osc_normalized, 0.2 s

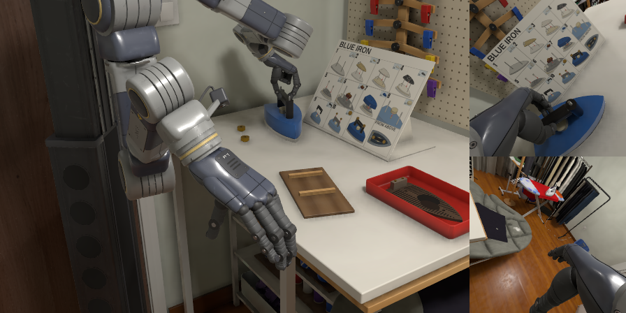R 301 -421 1040, 0 0 -100, 94 -34 0, 96, tips 15 -12 123, 21 106 124, 4 106 125, -13 107 122, -28 104 102. L 280 584 932, 0 -2 -100, -95 -31 1, 18, tips 15 -31 124, 23 -63 125, 7 -64 124, -10 -43 56, -22 -42 51. Base. Camera 394 -1031 1441, -16 90 -41, 99 16 -4

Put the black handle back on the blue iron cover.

[0.002, 0.001, 0.000, 0.000, 0.000, 0.000, -1.00, 0.000, 0.000, 0.000, 0.000, 0.000, 0.000, 0.000, 0.000, 0.000, 0.000, 0.000, 0.000, 0.000, 0.000, 0.000, -0.027, -0.006, -0.001, 0.000, 0.000, 0.000, 0.94, 0.000, 0.000, 0.000, 0.000, 0.000, 0.000, 0.000, 0.000, 0.000, 0.000, 0.000, 0.000, 0.000, 0.000, 0.000, 0.000, 0.000, 0.000]
